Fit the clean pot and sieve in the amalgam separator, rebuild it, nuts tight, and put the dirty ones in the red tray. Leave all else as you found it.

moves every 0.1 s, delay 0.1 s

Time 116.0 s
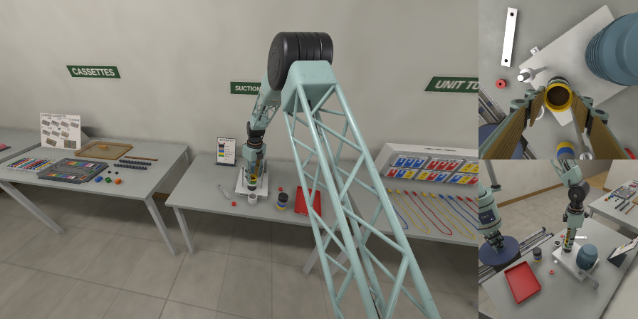C535 R522674446500600500578500562056e534509361

R500464500
R500455500500501500500
R501448499499502500500
R504446498499503500500
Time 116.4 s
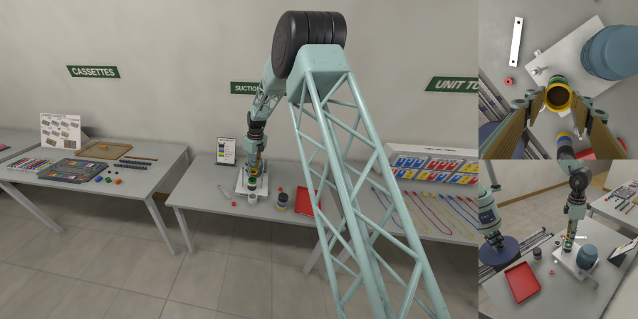C535 R522658446500600501579499562055e535501356

R511451496499503500500
R519458492499503500500
R530474486499503500500
R540489481499504500500
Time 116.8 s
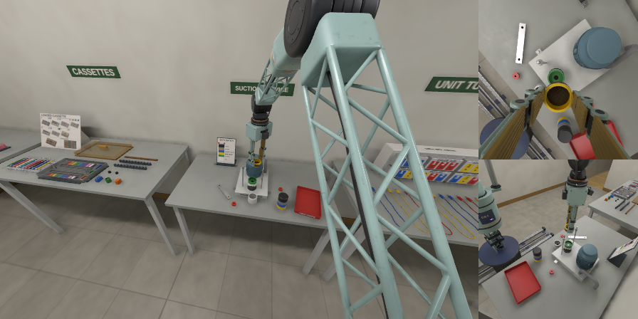C535 R527639444500600501581499558055e538490346

R546503478499504500500
R549511478499505500500
R548518478499505499500
R547522479499505499500
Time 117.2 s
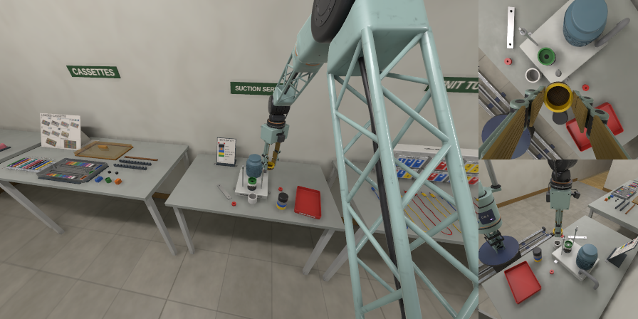C535 R547641435499600501585501553055e549484341

R545524479499506498500
R544527480499506498500
R543530481499505499500
R542531482500505499500
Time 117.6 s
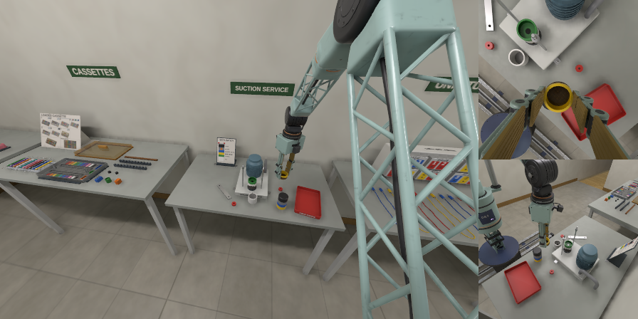C535 R566651426499600500589501546055e559484341

R541533483500506499500
R540534484500506498500
R540536485500505498500
R538538485500505499500
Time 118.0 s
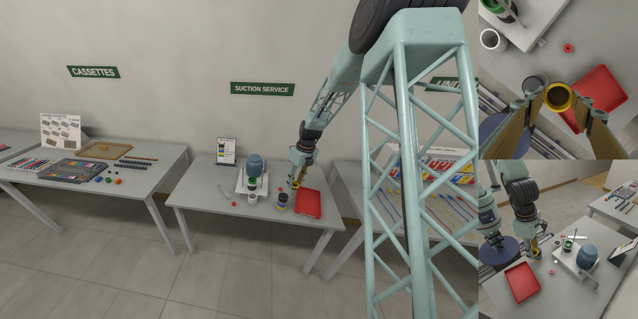C535 R583666419499600500592501538055e570489344

R536539487500505499500
R535541487500504499500
R532543489500504499500
R529542490500504499500
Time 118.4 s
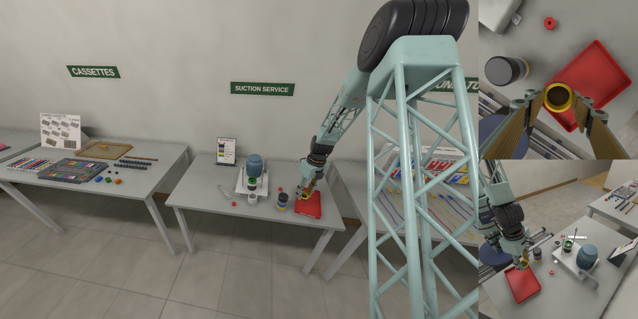C535 R598683413499600500595501532055e582498350

R521535493
R512525496501501498500
R505517499501501498500
R501513500
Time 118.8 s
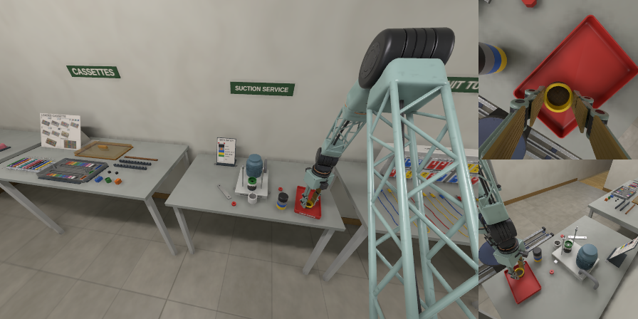C535 R606696410499600500596501529055e590507356

R500507500
hold
hold
R500501501500500500510
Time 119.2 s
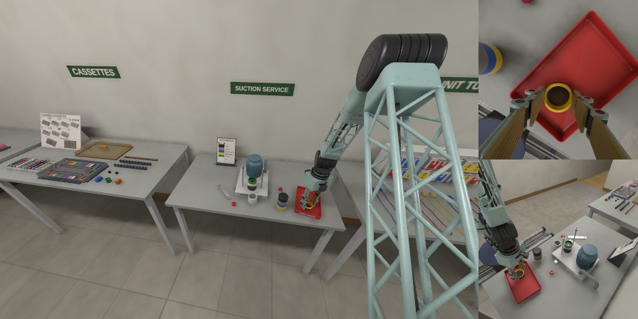C535 R606699410500600500596500528055e590510358

R500501500500500500508
hold
hold
R500498501500500500514
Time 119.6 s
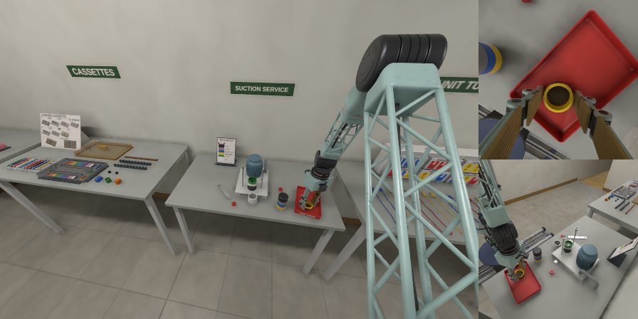C535 R606699410500600500596500528064e591510358

R499488500
R497475500500499500500
R491461498500497500500
R482455497500496500500
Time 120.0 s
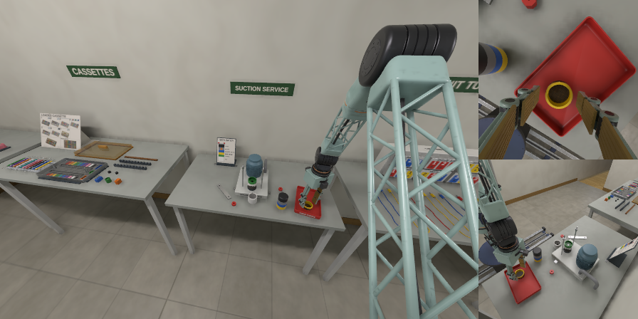C535 R605692410500600500596500529078e589506356

R471456499500495500500
R462460503499494500500
R456468510498493500500
R453472516498493501500
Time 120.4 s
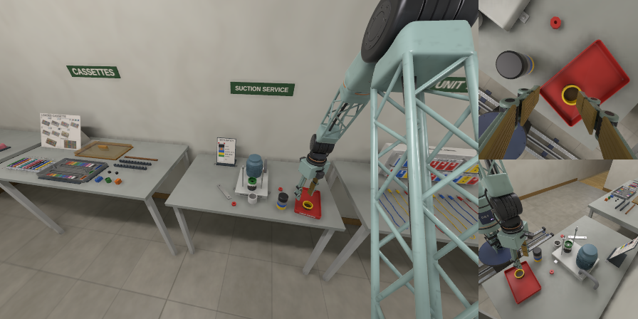C535 R592674411501600501593499537078e580493346

R452478522499493501500
R452482526499493501500
R452486529500493501500
R454489531500493501500
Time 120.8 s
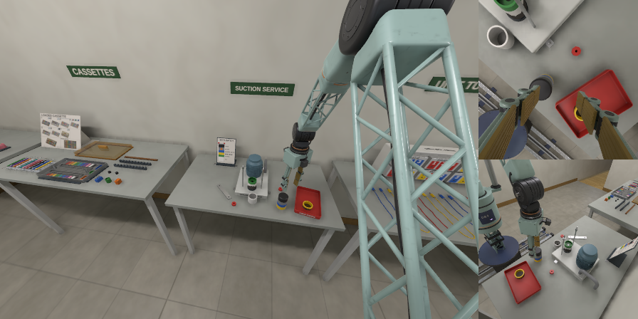C535 R573665420501600500589499546078e566489345

R454491532500493501500
R454494533500493502500
R454497533501494502500
R454500533501494502500
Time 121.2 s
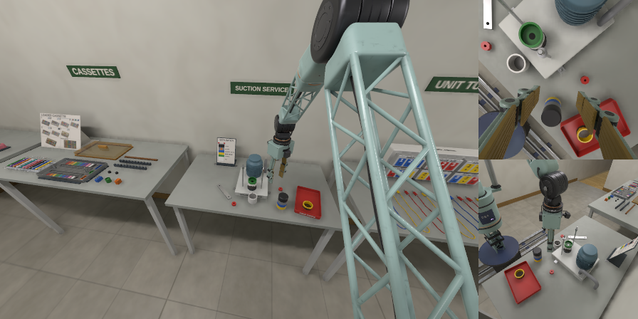C535 R553661434501600499584500555078e554493350

R452503532501495501500
R452508528501496501500
R452514519502496501500
R457519510502497501500
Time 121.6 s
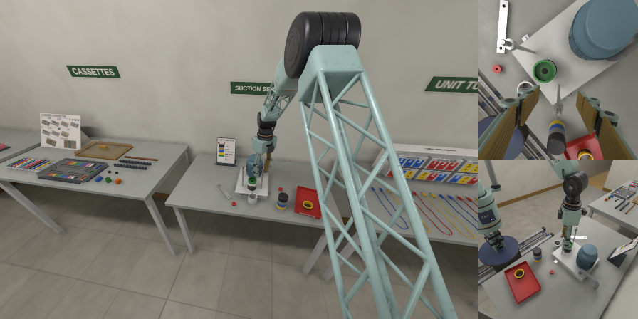C535 R536662445501600498580500560078e542501357

R469520501
R482517496502499501500
R493510495
R498504498501500502500
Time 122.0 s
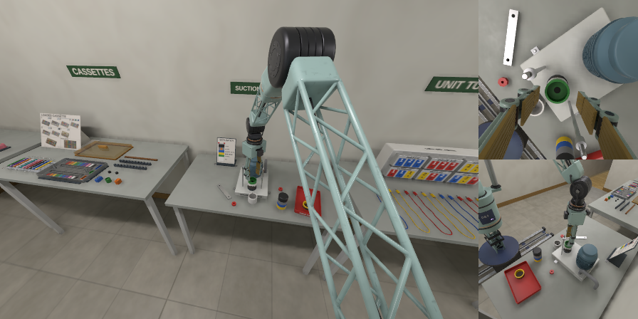C535 R521670447501600500578499563078e534507360

hold
hold
R500510500
R501519500
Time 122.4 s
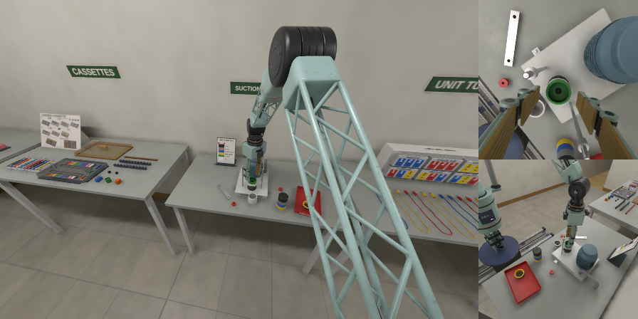C535 R521671446500600500578500562078e534507360

R501523501
R500517500
R500508500
hold
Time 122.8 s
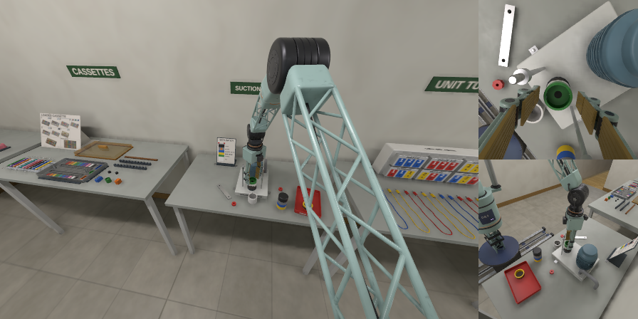C535 R522679446500600500578500562078e534511363

R500500500
R500500500500500500471
hold
R500500500
hold
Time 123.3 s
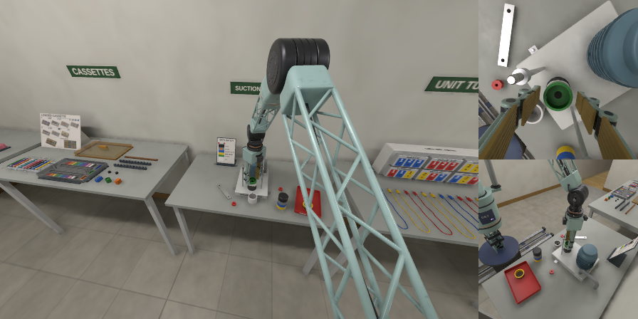C535 R522679446500600500578500562076e534511363

hold
hold
R500498500
R500490500500500500490
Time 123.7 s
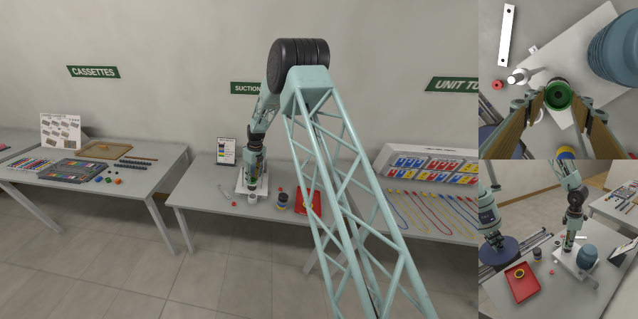C535 R522679446500600500578500562056e534511363

R498480498
R491475490
R484479480
R485492469
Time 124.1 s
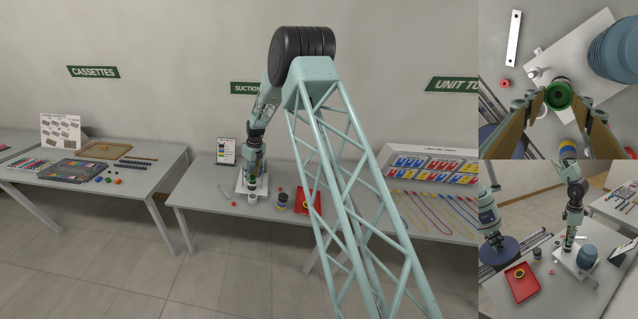C535 R519671444499600500578500562055e533507360

R492506462
R504522460
R514530464
R515530477
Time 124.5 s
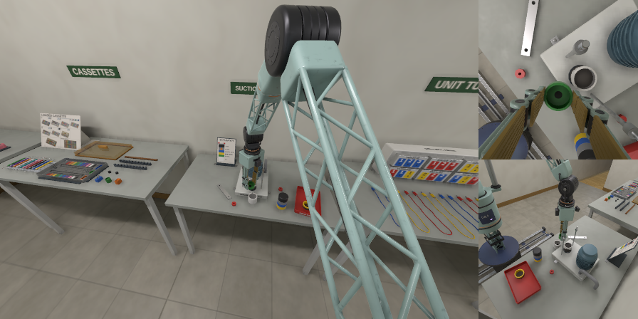C535 R518676428500600501578499562055e530500354

R509523488
R503513496
hold
hold
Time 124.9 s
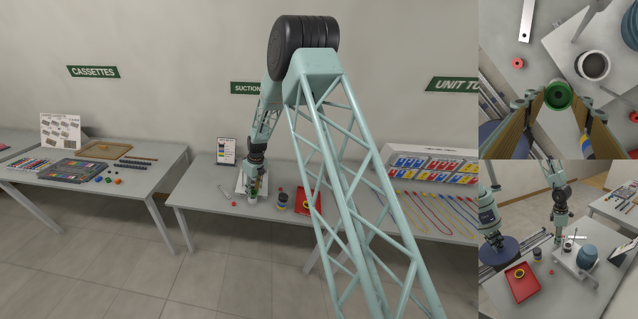C535 R521684423500600500578500562055e532503356

hold
R501503500
R501505499
R501507500
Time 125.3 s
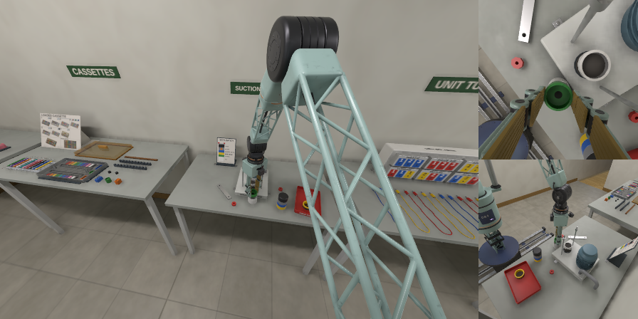C535 R521685424500600500578500562055e532503357

R500506500
R500506500
R500505500
R500505500
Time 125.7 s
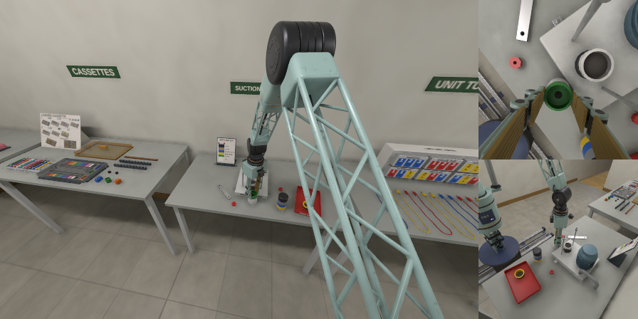C535 R521687423500600500578500562055e532505358

R500505500
hold
hold
R500501500500500500510
R500501500500500500508
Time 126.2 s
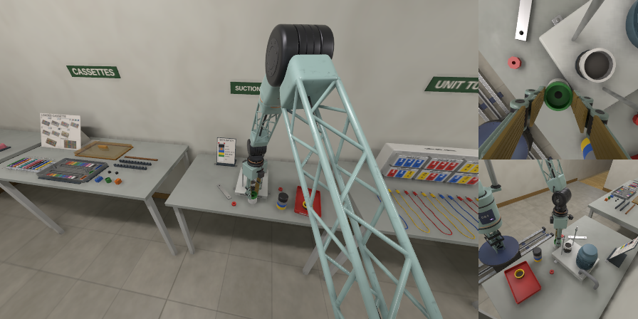C535 R521689423500600500578500562055e532506359

hold
hold
R500498500500500500514
R500490500
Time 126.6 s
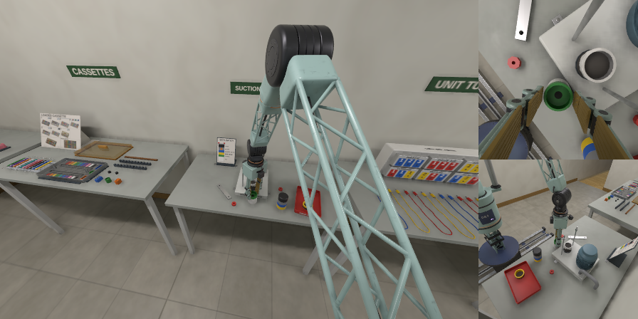C535 R521689423500600500578500562064e532506359

R499480501
R495470505
R490466511
R483468521
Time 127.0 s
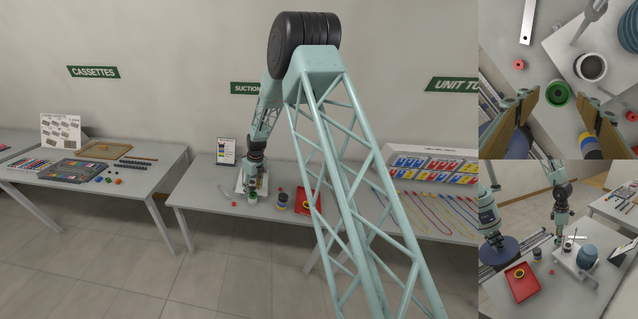C535 R520680425500600500578500562078e532501355

R480474530
R487485534
R499493533
R513503530
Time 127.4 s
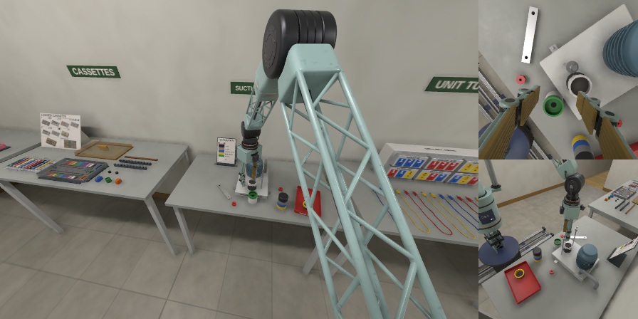C535 R514670437500600499578500562078e529501355

R520511526
R518515517
R512514509
R506509503
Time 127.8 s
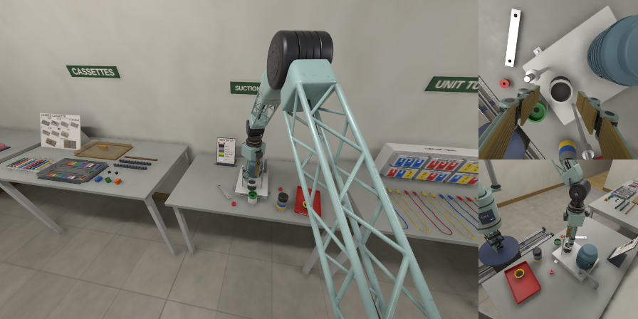C535 R521674446500600498578501562078e533508361

hold
hold
hold
R499508500
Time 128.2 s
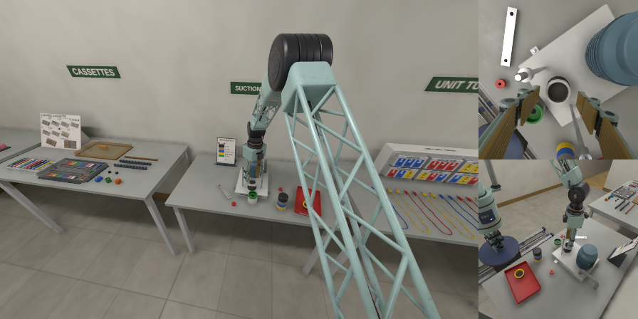C535 R522675446500600500578500562078e534509362

R499517500
R499524500
R500523500
R500519500
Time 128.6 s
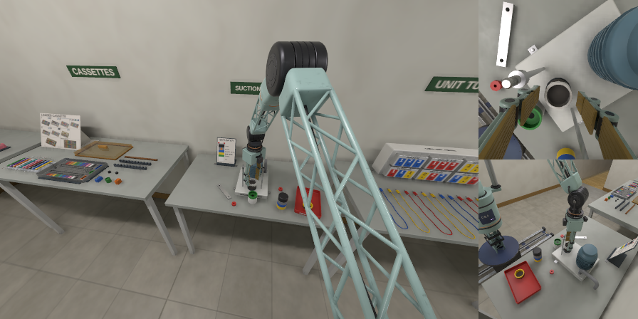C535 R522682446500600499578500562078e533513364

R500513500
R500507499
hold
hold
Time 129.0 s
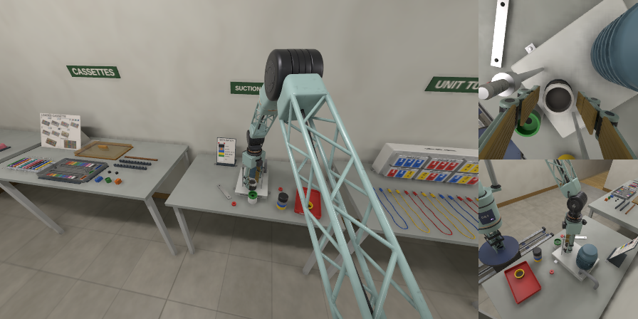C535 R522687446500600500578500562078e533516367

R500499500500500500471
hold
hold
hold
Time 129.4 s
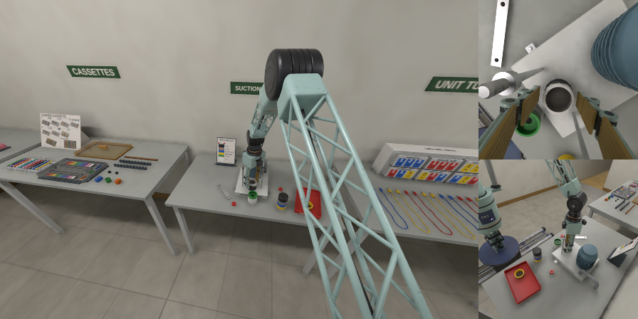C535 R522687446500600500578500562072e533516367

hold
hold
R500499500
R500492500
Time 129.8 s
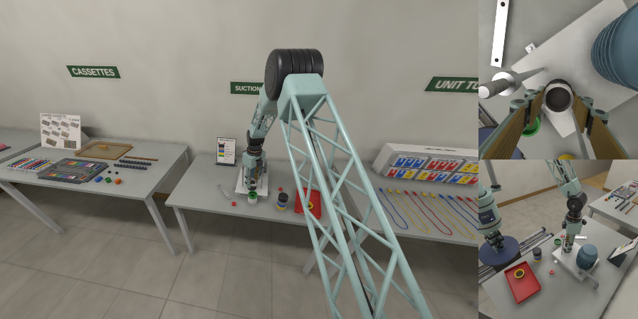C535 R522687446500600500578500562056e533516367

R498483499501500500490
R492476493
R486473485
R485467474499501499500
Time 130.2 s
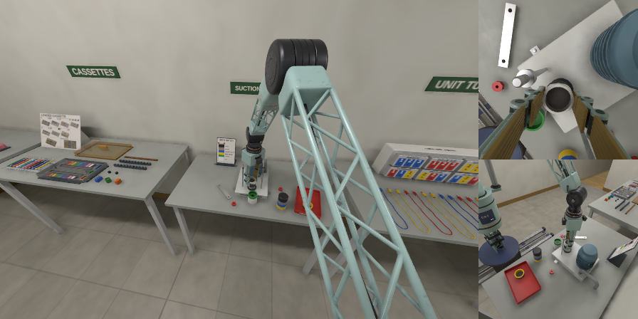C535 R519680444500600501578500562056e533512363

R490460467499502500500
R505460463498503500500
R522465465498503500500
R539475472497504501500
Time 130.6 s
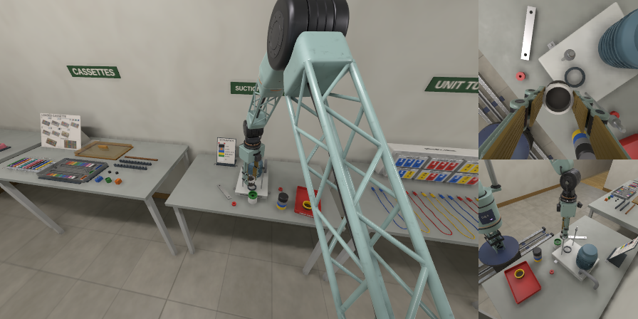C535 R517666433501600502580498560056e531496351

R550482478497505501500
R557492485497506500500
R559498489498506499500
R560503494499506498500
